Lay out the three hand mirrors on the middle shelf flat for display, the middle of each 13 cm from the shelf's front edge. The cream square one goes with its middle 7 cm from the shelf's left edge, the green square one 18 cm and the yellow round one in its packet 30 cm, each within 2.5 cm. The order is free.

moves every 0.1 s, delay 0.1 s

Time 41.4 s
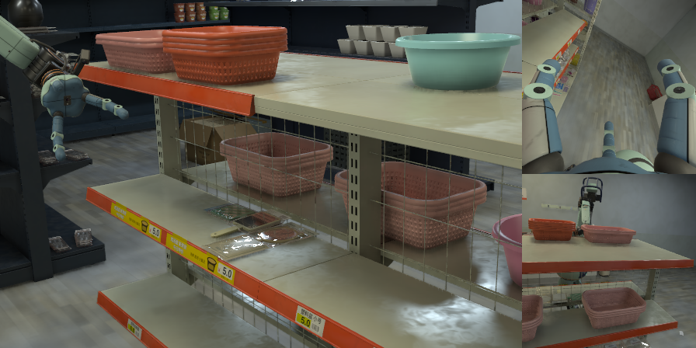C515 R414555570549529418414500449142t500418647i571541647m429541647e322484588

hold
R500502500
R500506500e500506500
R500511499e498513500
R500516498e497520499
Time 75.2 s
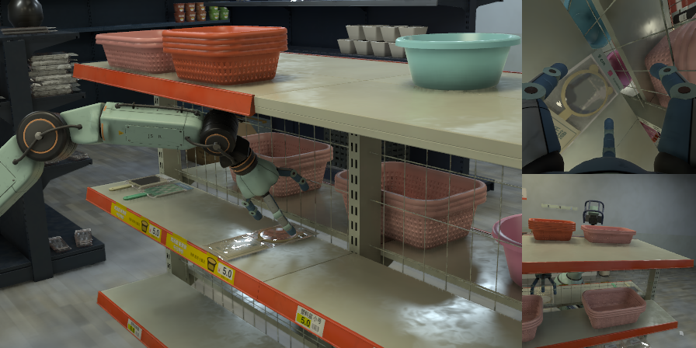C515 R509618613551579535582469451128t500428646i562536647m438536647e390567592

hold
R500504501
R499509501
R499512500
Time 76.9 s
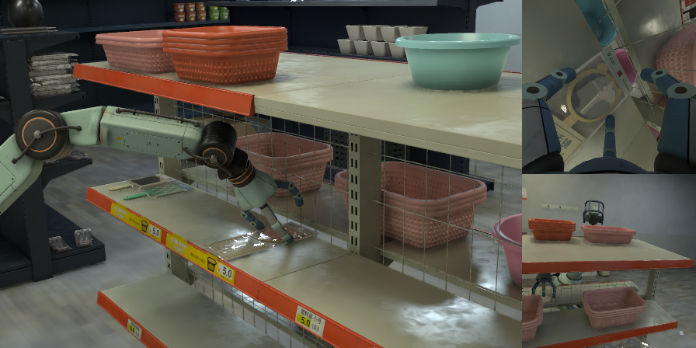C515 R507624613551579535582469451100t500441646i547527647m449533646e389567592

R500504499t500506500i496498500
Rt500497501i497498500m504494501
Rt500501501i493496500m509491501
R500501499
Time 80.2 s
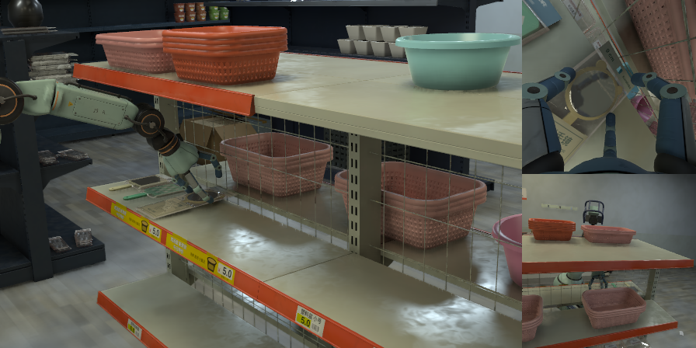C515 R457622686551577537581471449092t500439647i538522647m453531647e354552617

R492504509
R496505505
hold
R500501500
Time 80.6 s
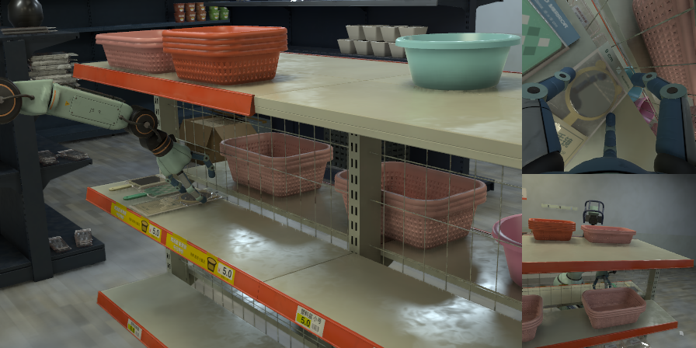C515 R454624689551578537581471449092t500439647i538522647m453531647e354552618

R500501500
hold
R500500500
R501497501501500499500t500502500i504502500m501496500
R502493501502500497500t500498500i513507501m494500500
R499486499502500497500t500495500i518511500m489502500
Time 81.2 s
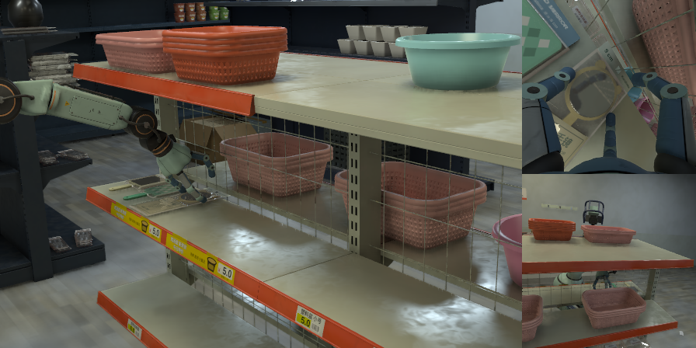C515 R454623689552577537581471448094t500438647i540523647m453531647e354552617

R494481495501500498500t500494500i515509499m490503499
R486480485501500499500t500496500i509505499
R479481476
R474486468
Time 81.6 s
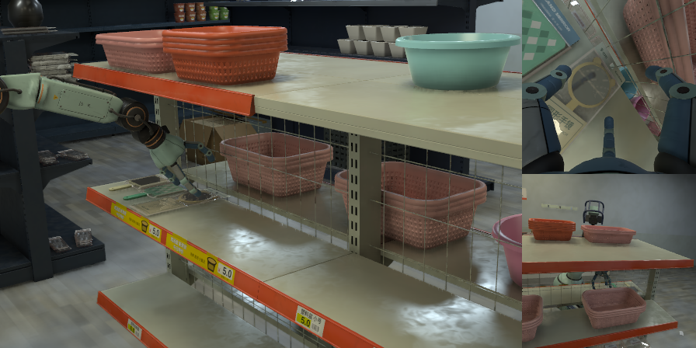C515 R449614683554574539580470448117t500433647i558533647m442533646e345547611

R470491464
R469493462499500501500
R469493462498500502500
R469493462498500503500
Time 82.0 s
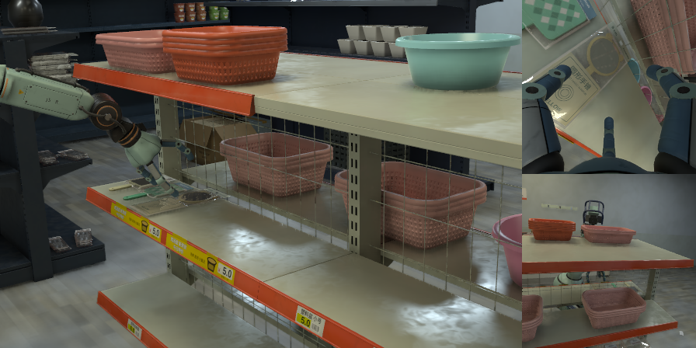C515 R436610667554575539580470448118t500433647i558533647m442533646e330541601

R469493462498500503500
R469493462
R470493463499500502500
R473494466
